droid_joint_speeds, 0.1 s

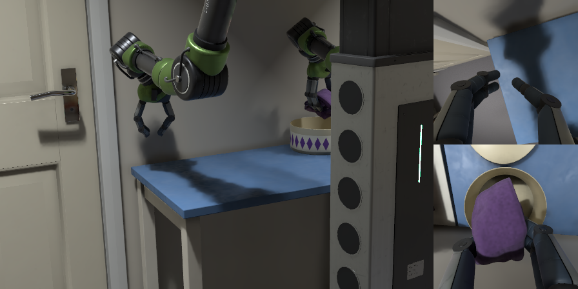R joints 9 14 93 -39 -95 -110, 545 -368 136, 0 0 -100, -5 100 0, 4, tips 0 -13 144, 12 9 146, -12 8 147. L joints 2 21 81 37 -110 66, 607 177 126, 19 -2 -98, -47 -88 -8, 20, tips 0 19 146, 12 -18 147, -12 -18 147. Torso joints 692. Camera -1026 970 528, 83 -51 -24, -53 -85 -3

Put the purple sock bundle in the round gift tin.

[0.00, -0.05, -0.44, 0.00, 0.38, 0.30, 1.00, 0.000, 0.000, 0.000, 0.000, 0.000, 0.000, 0.000, 0.000, 0.000, 0.00, 0.00, 0.00, 0.00, 0.00, 0.00, 0.84, 0.000, 0.000, 0.000, 0.000, 0.000, 0.000, 0.000, 0.000, 0.000, 0.000]
